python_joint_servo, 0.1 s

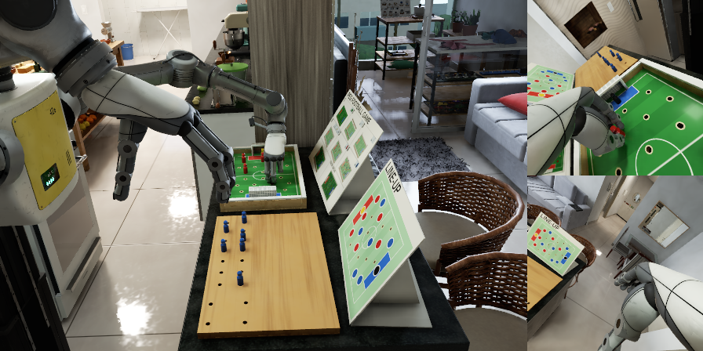R joints 11 117 16 112 106 -70 32, 519 -473 484, 0 0 -100, 100 0 0, 104, tips 9 -10 133, 25 112 135, 7 113 135, -11 113 131. L joints 67 67 -81 74 134 -66 -89, 632 393 45, 0 0 -100, 7 100 0, 7, tips 16 -38 134, 26 -61 136, 7 -61 136, -11 -46 62. Torso joints 920. Base. Camera 642 -943 730, -2 89 -45, 100 0 -5
right.servo_j([0.184, 2.036, 0.277, 1.963, 1.855, -1.223, 0.564])
right.gripper.move(0.104)
right.move_thumb(0.009, -0.010, 0.133)
right.move_index(0.025, 0.112, 0.135)
right.move_middle(0.007, 0.113, 0.135)
right.move_ring(-0.011, 0.113, 0.131)
left.servo_j([1.172, 1.166, -1.415, 1.290, 2.338, -1.144, -1.554])
left.gripper.move(0.007)
left.move_thumb(0.016, -0.038, 0.134)
left.move_index(0.026, -0.061, 0.136)
left.move_middle(0.007, -0.061, 0.136)
left.move_ring(-0.011, -0.046, 0.062)
torso.move(0.920)
base.move(0.000, 0.000, 0.000)

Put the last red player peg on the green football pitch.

right.servo_j([0.182, 2.041, 0.279, 1.960, 1.860, -1.221, 0.562])
left.servo_j([1.181, 1.163, -1.438, 1.286, 2.352, -1.133, -1.566])
left.gripper.move(0.000)
left.move_thumb(0.015, -0.045, 0.132)
left.move_index(0.025, -0.056, 0.134)
left.move_middle(0.007, -0.059, 0.134)
torso.move(0.919)
